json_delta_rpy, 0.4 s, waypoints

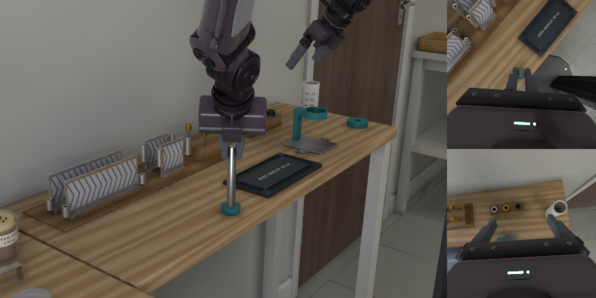R 442 -309 188, 58 -3 -82, -5 -100 0, 110. L 294 198 122, 29 -42 -86, -82 -57 0, 15. Base. Camera -309 1037 503, 56 -75 -34, -80 -60 2

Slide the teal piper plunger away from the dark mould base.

{"right": {"position": {"x": -0.1, "y": -0.2, "z": -0.2}}, "left": {"position": {"x": -0.2, "y": -0.2, "z": 0.0}, "rotation": {"roll": 0.4, "pitch": -0.2, "yaw": 0.0}, "grip": 0.41}, "base": {"forward": -0.1, "left": 0.0, "turn_left": 0.0}}
